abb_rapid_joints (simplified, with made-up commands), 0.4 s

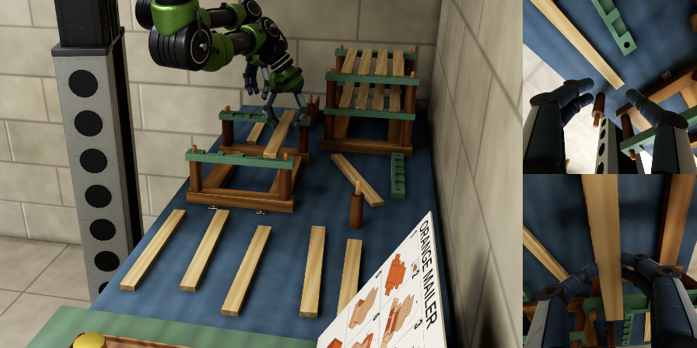R joints -58 1 88 -38 -80 -104, 345 80 152, -4 -3 -100, -97 26 3, 26, tips 0 -22 145, 12 21 147, -12 21 146. L joints 48 -17 105 38 -100 74, 292 357 152, 0 0 -100, 49 -87 0, 43, tips 0 31 146, 12 -30 147, -12 -30 146. Torso joints 816. Base. Camera 196 -1380 688, 5 90 -43, 100 -6 0
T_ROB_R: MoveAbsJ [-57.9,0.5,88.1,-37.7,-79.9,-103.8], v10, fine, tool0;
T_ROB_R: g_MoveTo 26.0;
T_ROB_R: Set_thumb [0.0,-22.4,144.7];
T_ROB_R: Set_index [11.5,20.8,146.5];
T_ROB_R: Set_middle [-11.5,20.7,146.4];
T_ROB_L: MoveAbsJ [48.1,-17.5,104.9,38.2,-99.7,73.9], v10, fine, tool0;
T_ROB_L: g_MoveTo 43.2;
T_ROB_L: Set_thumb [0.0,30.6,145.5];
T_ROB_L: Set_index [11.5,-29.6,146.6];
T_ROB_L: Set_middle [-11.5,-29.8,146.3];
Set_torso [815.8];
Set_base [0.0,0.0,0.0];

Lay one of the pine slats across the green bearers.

T_ROB_R: MoveAbsJ [-58.1,1.1,85.5,-38.3,-78.8,-102.6], v30, fine, tool0;
T_ROB_R: g_MoveTo 11.0;
T_ROB_R: Set_thumb [0.0,-0.9,136.4];
T_ROB_R: Set_index [11.5,2.9,139.6];
T_ROB_R: Set_middle [-11.5,2.7,140.5];
T_ROB_L: Set_thumb [0.0,30.5,145.6];
T_ROB_L: Set_index [11.5,-29.7,146.5];
T_ROB_L: Set_middle [-11.5,-29.9,146.2];
Set_base [-0.2,0.0,0.0];
